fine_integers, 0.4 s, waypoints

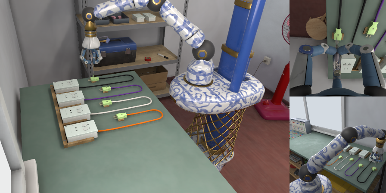R 574 -246 101, 2 5 -100, 42 90 6, 7, tips 0 -12 130, 9 3 130, -13 3 132. Base. Camera 831 964 686, -36 -76 -54, -92 40 5
57406,-24587,10062,6782,30602,875,697,0,-1183,13034,902,253,13032,-1285,328,13156,0,0,0

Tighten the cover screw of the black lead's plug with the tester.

57605,-24257,10262,-4459,31233,859,0,0,413,11729,-694,-440,11744,613,-1078,11353,-1,14,1
